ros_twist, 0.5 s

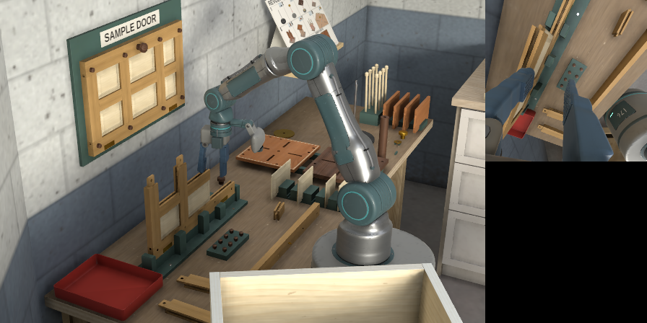R 540 -105 241, 1 1 -100, -98 -19 -1, 54. Base. Camera -508 1792 1310, 41 -80 -43, -89 -45 0

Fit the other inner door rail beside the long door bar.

twist: {linear: {x: -0.213, y: 0.183, z: -0.040}, angular: {x: -0.01, y: 0.00, z: 1.05}}
gripper: {position: 0.054}
cmd_vel: {linear: {x: 0.000, y: 0.000}, angular: {z: 0.000}}
